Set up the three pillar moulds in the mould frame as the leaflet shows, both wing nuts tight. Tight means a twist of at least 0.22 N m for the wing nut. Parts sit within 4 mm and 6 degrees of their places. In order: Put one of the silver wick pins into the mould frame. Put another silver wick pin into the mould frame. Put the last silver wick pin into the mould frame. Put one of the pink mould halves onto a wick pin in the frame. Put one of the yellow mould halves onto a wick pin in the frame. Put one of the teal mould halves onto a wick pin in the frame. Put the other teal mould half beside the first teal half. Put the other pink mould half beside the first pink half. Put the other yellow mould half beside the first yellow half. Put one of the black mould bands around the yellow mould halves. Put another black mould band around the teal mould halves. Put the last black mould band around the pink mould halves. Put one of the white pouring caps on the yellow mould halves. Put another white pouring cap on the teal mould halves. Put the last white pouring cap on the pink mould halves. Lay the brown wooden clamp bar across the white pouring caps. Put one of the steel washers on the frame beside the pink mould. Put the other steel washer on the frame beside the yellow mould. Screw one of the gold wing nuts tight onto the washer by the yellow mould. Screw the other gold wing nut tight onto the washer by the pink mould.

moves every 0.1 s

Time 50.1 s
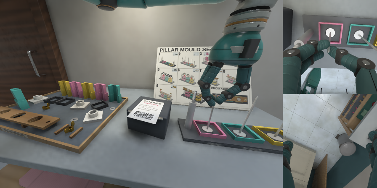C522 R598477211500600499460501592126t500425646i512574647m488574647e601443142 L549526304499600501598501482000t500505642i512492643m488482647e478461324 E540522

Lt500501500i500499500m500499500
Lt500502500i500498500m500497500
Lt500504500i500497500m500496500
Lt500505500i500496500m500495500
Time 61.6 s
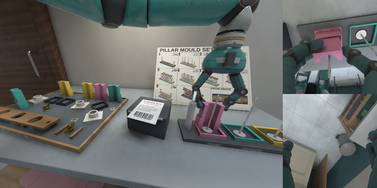C522 R598477211500600499460501592126t500425646i512574647m488574647e601443142 L551531309495599486593500462038t500529645i512481644m488466647e480471323 E540522

Lt500503500i500496500m500497500
Lt500504500i500495500m500496500
Lt500511500i500484502m500491500
L500499500t500509500i500485502m500494500
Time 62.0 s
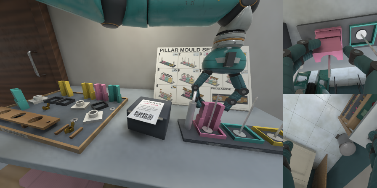C522 R598477211500600499460501592126t500425646i512574647m488574647e601443142 L551532309495599486593500462049t500534645i512475645m488462647e480471323 E540522

L500497500i500487502m500499500
L498488501i500493501
L495479503
L484474511
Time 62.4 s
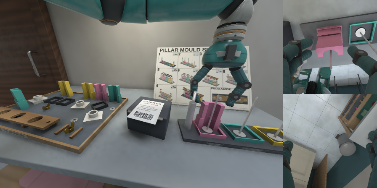C522 R598477211500600499460501592126t500425646i512574647m488574647e601443142 L550527309495599487593500462062t500540645i512462647m488460647e479469323 E540522

L472474520499500500500i500499500
L460480528499501500500
L453488533498501500500e454490514
L450494535
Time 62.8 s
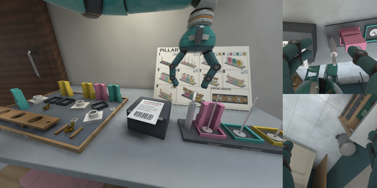C522 R598477211500600499460501592126t500425646i512574647m488574647e601443142 L534518321495599485592499461062t500540645i512461647m488460647e462463329 E540522

L450497535499501501500
L449499535499501501500
L449502534498501501500
L448503534498501500500
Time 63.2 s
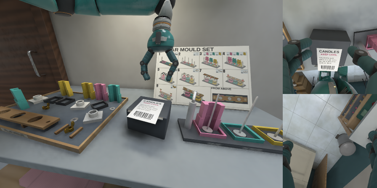C522 R598477211500600499460501592126t500425646i512574647m488574647e601443142 L512517337494598483592498460062t500540645i512461647m488460647e442462332 E540522

L447503533
L446503531499501501500
L445504529499501501500
L444504527499501500500
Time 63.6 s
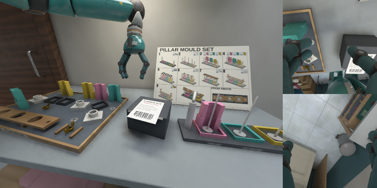C522 R598477211500600499460501592126t500425646i512574647m488574647e601443142 L488519351494598481591498459062t500540645i512461647m488460647e424461330 E540522

L444503525498501500500e468492489
L443503523
L443503521499501501500
L441504519
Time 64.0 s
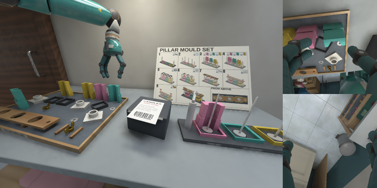C522 R598477211500600499460501592126t500425646i512574647m488574647e601443142 L463520361494598479591496458062t500540645i512461647m488460647e411459325 E540522

L440503518499500501500
L441503516499501500500
L440503514499501500500
L439503513499501501500
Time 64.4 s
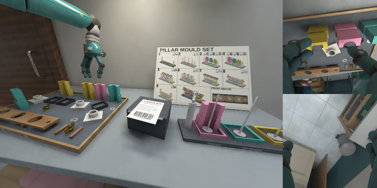C522 R598477211500600499460501592126t500425646i512574647m488574647e601443142 L437522369494597477590495457062t500540645i512461647m488460647e401457320 E540522

L440503512499501501500
L440504512499501501500
L440504512499501501500
L447504511499501500500
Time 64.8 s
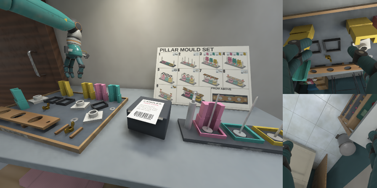C522 R598477211500600499460501592126t500425646i512574647m488574647e601443142 L410523375493597475590495456062t500540645i512461647m488460647e397457317 E540522

L455505509
L470507506499500501500
L485507503
L495504501
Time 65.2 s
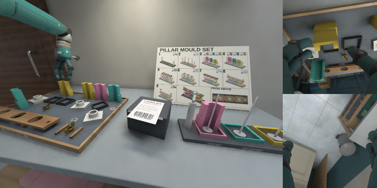C522 R598477211500600499460501592126t500425646i512574647m488574647e601443142 L397526378493596473590494456062t500540645i512461647m488460647e399461319 E540522

L498501500
hold
hold
L499507501
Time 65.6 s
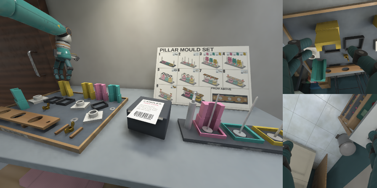C522 R598477211500600499460501592126t500425646i512574647m488574647e601443142 L396526378493596473590495456062t500540645i512461647m488460647e399461319 E540522

L498514502
L499516501
L499513500
L500508500
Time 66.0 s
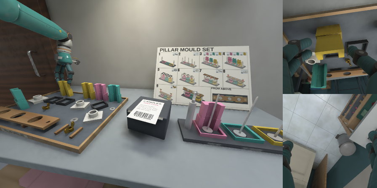C522 R598477211500600499460501592126t500425646i512574647m488574647e601443142 L395532378493596473590495456062t500540645i512461647m488460647e400464320 E540522

hold
hold
hold
L499500500500499501500t500492500i500508500m500509500
L499501500t500488500i500512500m500512500
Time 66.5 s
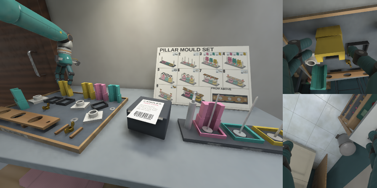C522 R598477211500600499460501592126t500425646i512574647m488574647e601443142 L395533378492596474590495457060t500539645i512462647m488462647e400464320 E540522

Lt500488500i500512500m500512500
Lt500497499i500503499m500503499
Lt500494498i500503499m500505498
Lt500489497i500506498m500510497
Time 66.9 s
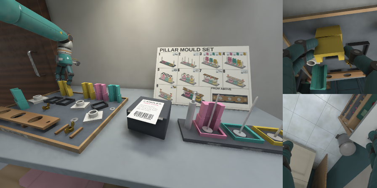C522 R598477211500600499460501592126t500425646i512574647m488574647e601443142 L395533378492596473590495457044t500531645i512472646m488468647e400464320 E540522

Lt500487497i500508498m500511497
L500498500t500488497i500507498m500513497
L500490500t500488497i500505499m500515497
L501479500m500516497
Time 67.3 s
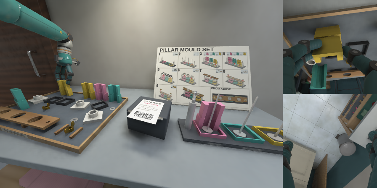C522 R598477211500600499460501592126t500425646i512574647m488574647e601443142 L395532378492596473590495457038t500528645i512480644m488467647e400464320 E540522

L501467500
L500459500
L500456500
L500458500
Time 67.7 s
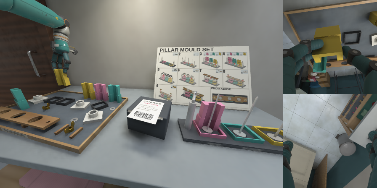C522 R598477211500600499460501592126t500425646i512574647m488574647e601443142 L395515378492596474590496457037t500528645i512481644m488467647e399458319 E540522

L500467500
L501478500
L501489500
hold
